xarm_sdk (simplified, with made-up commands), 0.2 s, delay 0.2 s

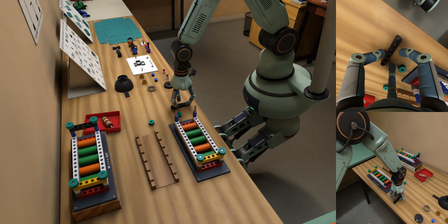R 392 6 25, 0 0 -100, -8 100 0, 36, tips 0 -26 146, 23 13 147, -22 13 146. Base. Camera 647 838 683, -17 -75 -64, -97 25 -3
arm.set_servo_cartesian([391.8, 5.8, 24.7, 180.0, -0.1, -175.6])
arm.set_gripper_position(218)
arm.move_thumb(0.0, -26.1, 146.3)
arm.move_index(23.1, 13.0, 146.7)
arm.move_middle(-22.5, 13.1, 146.3)
base.move(0.0, 0.0, 0.0)

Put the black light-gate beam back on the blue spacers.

arm.set_servo_cartesian([391.5, 2.0, 10.0, 179.9, -0.1, -175.6])
arm.set_gripper_position(219)
arm.move_thumb(0.0, -26.2, 146.3)
arm.move_index(23.3, 13.0, 146.6)
arm.move_middle(-22.6, 13.2, 146.2)
base.move(0.0, 0.1, 0.0)
